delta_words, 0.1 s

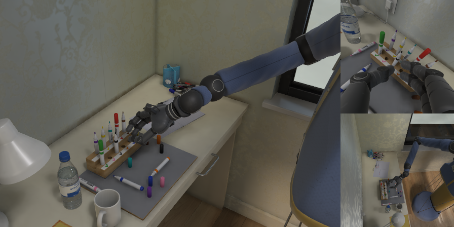R -111 775 1020, -75 65 16, -2 -26 96, 13, tips 0 -18 177, 15 17 178, -15 17 178. Base. Camera 922, 2 56 83, 100 -3 0

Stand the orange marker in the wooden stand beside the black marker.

R right 19 down 16 near 8 tipaway 1 ccw 8 tipright 9 close 1i500500500m500501500 B500500500
